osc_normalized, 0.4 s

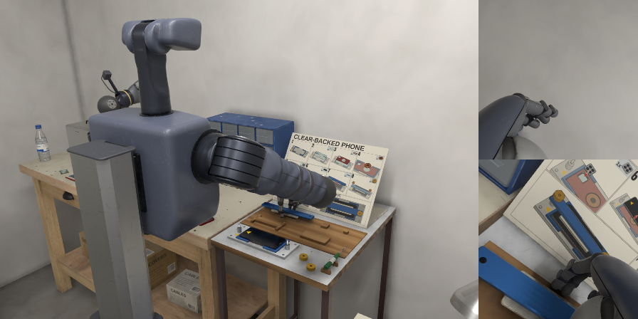R 633 -10 23, 0 0 -100, 100 -2 0, 57, tips 15 11 124, 24 83 126, 6 83 125, -10 40 66, -21 39 60. L 434 407 526, 71 -68 17, -67 -73 -14, 96, tips 15 12 123, 21 -106 124, 4 -106 125, -13 -107 122, -28 -104 102. Base. Camera -552 -718 701, 74 59 -32, 61 -79 -4

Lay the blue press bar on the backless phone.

[0.000, 0.000, 0.000, 0.000, 0.000, 0.000, 0.07, -0.001, 0.042, 0.000, 0.000, -0.040, 0.000, 0.000, -0.047, 0.000, 0.000, 0.000, 0.000, 0.000, 0.000, 0.000, 0.000, 0.000, 0.000, 0.000, 0.000, 0.000, -1.00, 0.000, 0.000, 0.000, 0.000, 0.000, 0.000, 0.000, 0.000, 0.000, 0.000, 0.000, 0.000, 0.000, 0.000, 0.000, 0.000, 0.000, 0.000]
